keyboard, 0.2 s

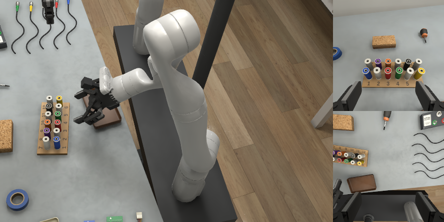R -233 912 978, 0 100 0, -24 0 97, 85. L -122 1093 750, -78 63 -7, -9 0 100, 85. Camera 1240, 12 81 57, 99 -14 0

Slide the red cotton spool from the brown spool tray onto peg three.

esc
